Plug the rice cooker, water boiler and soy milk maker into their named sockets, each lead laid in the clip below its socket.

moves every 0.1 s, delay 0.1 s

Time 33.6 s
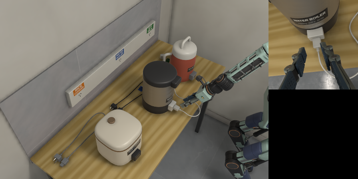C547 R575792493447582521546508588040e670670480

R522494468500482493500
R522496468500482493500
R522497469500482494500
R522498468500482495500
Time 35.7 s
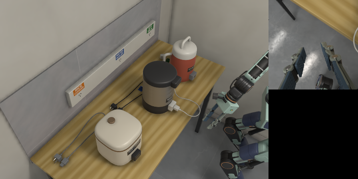C547 R598789458459590489474500597040e682663491

R499501500 B536528477
B540531474
B543533472
B545534471
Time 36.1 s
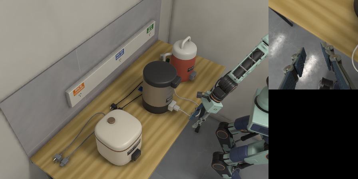C547 R577790460458590492481500598040e664663488

B545535470
B544534471
B542532472
B539530474
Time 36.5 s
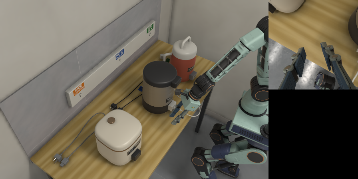C547 R551790465458591496490500599040e640663485

B535527477
B530523480
B525519484
B517514489
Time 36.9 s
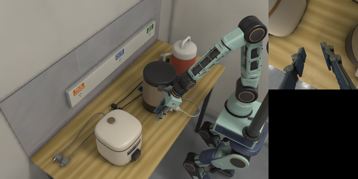C547 R531790471458591499497500600040e621663485

B510508493
hold
hold
hold
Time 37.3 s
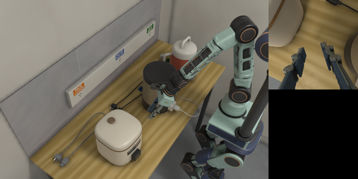C547 R524790474458591500499500600040e614663485

hold
hold
R491501501500497497500
R480503502500494495500
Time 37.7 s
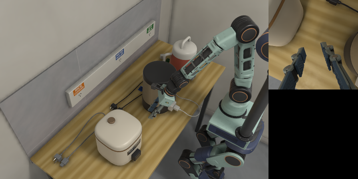C547 R524789474457590500499500600040e615663485

R468505505501490492500
R462506508501487490500
R457507512501486490500
R456508515502485491500
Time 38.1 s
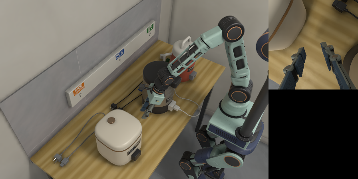C547 R512791475469595496485500599040e600668494

R456507518503484492500
R457508521502484493500
R458510523502483496500
R461512525502482498500
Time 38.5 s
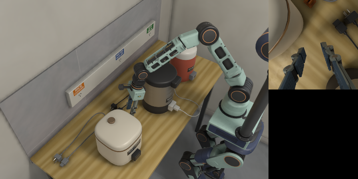C547 R493795483484598493462501593040e580683505

R468513527500482501500
R477514530498482503500
R487515531497483505500
R495514527497486506500
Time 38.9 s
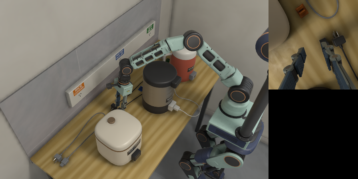C547 R479801494487599488438501579040e569699514

R500511522497490506500
R501508515497494504500
R500504507499497502500
hold
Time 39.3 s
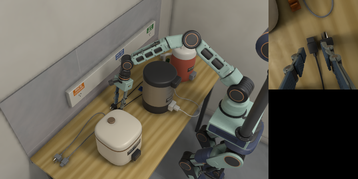C547 R478806504483597481426500568040e571704524

R500500500500500500500
hold
R501501499
R505504496
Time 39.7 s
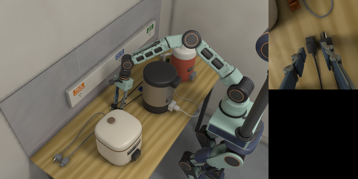C547 R478806505483597481426500567040e571704525

R509508493500499500500
R509512494
R506514497e500504504
R500511501e497508504
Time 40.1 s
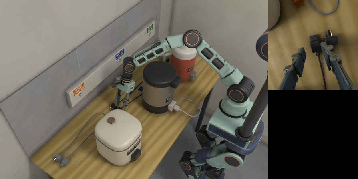C547 R481809502483597480425500566040e572703525

R495507505
R492503506
R493502505
R499503500
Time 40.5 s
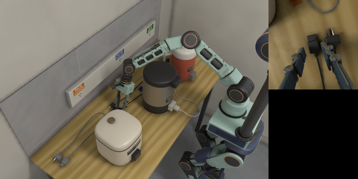C547 R480813504483597480425500566040e571707526

R505506496
R505509496
R503512499
R500508500
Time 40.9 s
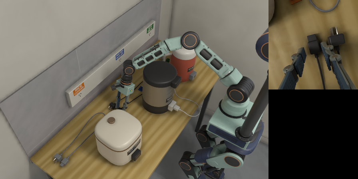C547 R480815503483597480425500566040e570707526

hold
hold
R500500500500500500460
hold
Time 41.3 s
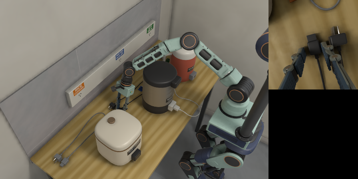C547 R480817503483597480425500566040e570708526

hold
hold
hold
hold
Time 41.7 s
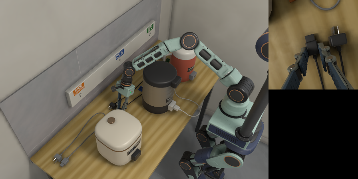C547 R480817503483597480425500566026e570708526

R500499500
R500493501
R501486503
R501480504
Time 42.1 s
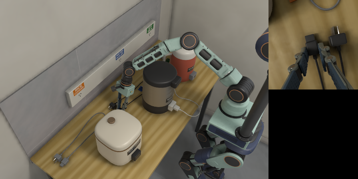C547 R480816503483597480425500566026e570707526

R501478504
R501481503
R501487502
R500494501
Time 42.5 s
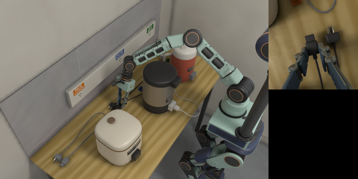C547 R481808505483597480425500566026e573703526

hold
R500500500
hold
R500498501
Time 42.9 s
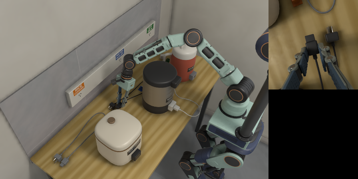C547 R481806505483597480425500566026e573703526

R498490504501500500500
R495479507501501500500
R493468510502502501500
R492460512502503502500
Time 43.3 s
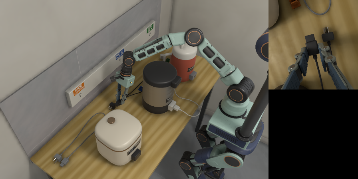C547 R480800507482597482426499567026e574701525

R493454513502504503500
R493451514502504504500
R493450513502505504500
R494449511501505505500
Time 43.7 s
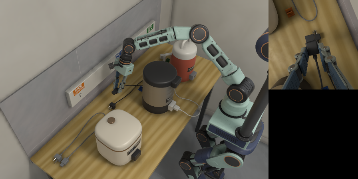C547 R476780513476596486430493571026e578694523

R495449509501506506500e515483496
R497449509501507507500
R498450509501507507500
R498449507500507508500
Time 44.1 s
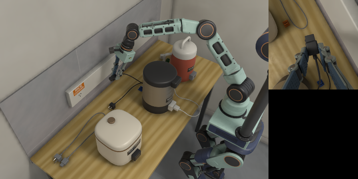C547 R474758517466594490438486577026e585687520

R499449506500508508500
R499448506500508508500
R499448502500510508500
R499450498499512508500
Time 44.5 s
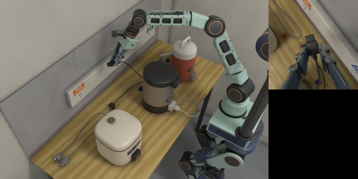C547 R474735520455589495450479584026e592679516

R499454491498514508500
R498459485498516507500
R498468480498517505500
R497475476497517504500
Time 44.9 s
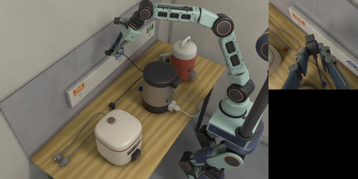C547 R473716516445583504473478594026e598673508

R497483476497515503500
R498488477497514502500
R499492482497511501500
R499495488498507501500
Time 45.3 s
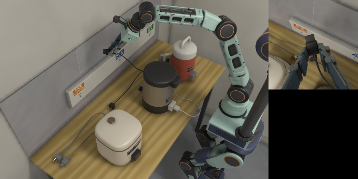C547 R472709505444582513495481598026e598670499

R499498495
hold
hold
R501503493498504499500
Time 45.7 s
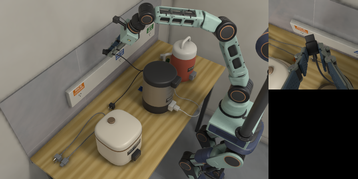C547 R472708503444582514500482598026e597670497

R503506485497508499500
R504508476497512499500
R506509471496515498500
R506511467495516498500
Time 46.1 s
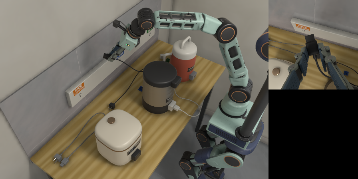C547 R473711496447583518513486598026e596670494

R507512465494517498500
R511513464494517498500
R514514463494517497500
R521518461494516497500
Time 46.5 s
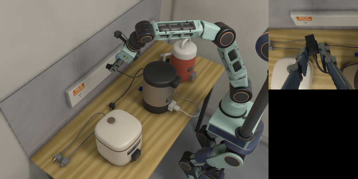C547 R477716480456586524537494593026e593671487

R527520461494515497500
R534521463494512497500e513494493
R537521466495509497500
R539522472496506497500
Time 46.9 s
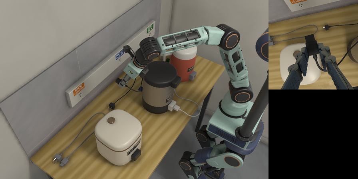C547 R490725464464590525555499584026e595670481

R541522473497504497500
R544522476498502497500
R545521478498500498500
R546521480498499498500
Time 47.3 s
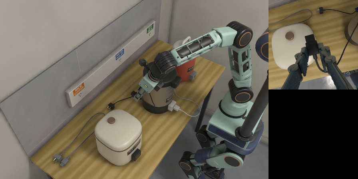C547 R508735453468592524559500581026e606665479

R546521481498499497500
R545522481
R542524480499500497500
R536530478498499497500
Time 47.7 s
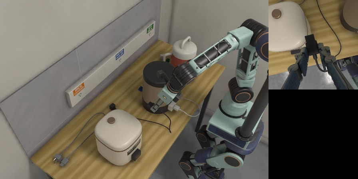C547 R528744445470593521558500581026e621662477

R528537477498500497500
R516543477498500497500
R504546477498501497500
R493547478497501497500
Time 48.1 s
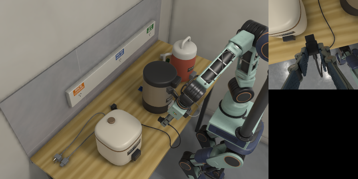C547 R539761435473594519558500581026e621662476

R486547480497501497500
R484547482498501498500
R484544482498501499500
R486538484498501499500
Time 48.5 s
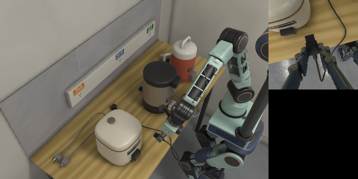C547 R533781427478596517560499580026e601668472

R488531487498501499500
R491523491
R493516494499500500500
R496508496499500500500
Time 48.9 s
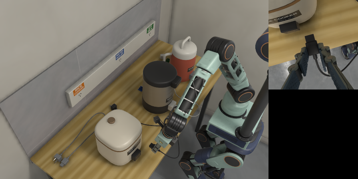C547 R529794421480597516561500579026e588675467

hold
hold
hold
R496506495501501500500
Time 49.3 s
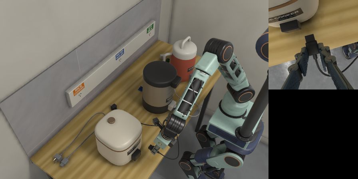C547 R528795421480597515561500579026e587676466

R492513490501502500500e483513491
R488518485502502500500
R487520483501502500500
R487521482501502501500
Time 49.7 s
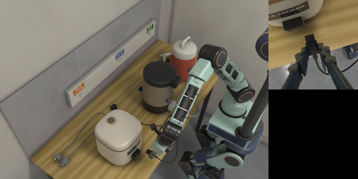C547 R524801416481596518563498578026e581681463

R486520484501502501500
R486514491501502500500
R488508499
R493503502
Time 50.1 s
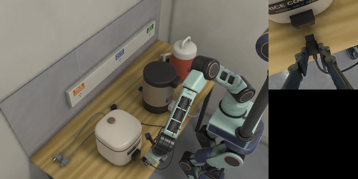C547 R519809411482596521565496576026e574690456

R498500501500500501500
hold
hold
hold
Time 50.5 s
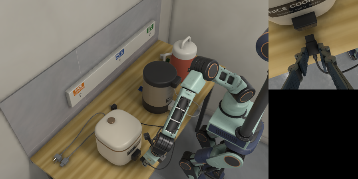C547 R517809411481596521565497576026e573691455

hold
R495500504
R491500508
R490501508
R492502506
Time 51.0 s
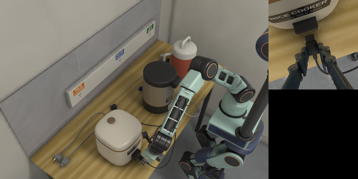C547 R515809413481596521566497575026e572691456

R494501505
R494500505
hold
R496500504
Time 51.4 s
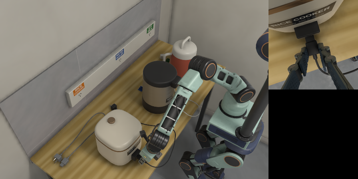C547 R513810414481596520566497575026e571692457

hold
hold
R494500505
R491500508
R488500510
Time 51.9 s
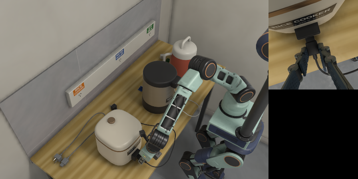C547 R513809415481596520565497576026e571692458

R488500511
R489501510502500502500
hold
hold
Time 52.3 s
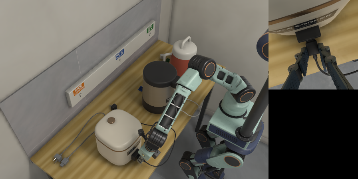C547 R511809416481596519565498576026e571692459

hold
R489501509
R488501511
hold
R489501509503501502500
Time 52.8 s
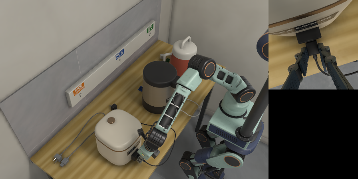C547 R511809416481596519565498576026e570692459

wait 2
R488501510503500503500
R487501512
R486501512503501503500
R486501511502502502500
